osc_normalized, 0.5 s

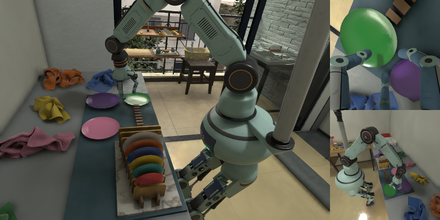R 376 -292 60, -16 -2 -99, 98 13 -16, 60, tips 0 -38 147, 33 19 147, -33 19 147. Base. Camera 440 627 548, -24 -81 -53, -97 23 9

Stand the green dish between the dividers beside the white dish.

[-0.015, 0.022, -0.149, -0.002, -0.014, 0.085, 0.16, 0.000, 0.000, 0.000, 0.000, 0.000, 0.000, 0.000, 0.000, 0.000, 0.000, 0.000, 0.000]
